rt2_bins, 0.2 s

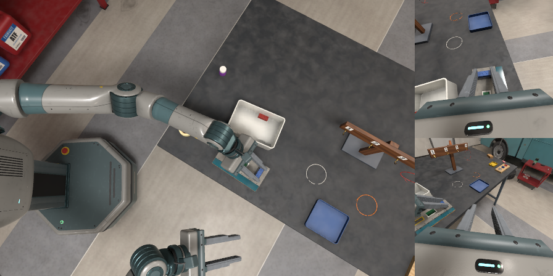R 817 -229 188, 82 -2 -57, -2 -100 0, 46. L 933 -16 37, 56 -42 -71, -60 -80 0, 37. Camera 754 -57 978, 0 19 -98, 100 -5 -1

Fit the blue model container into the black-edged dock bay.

0 128 128 128 128 128 128 163 128 128 126 128 128 128 195
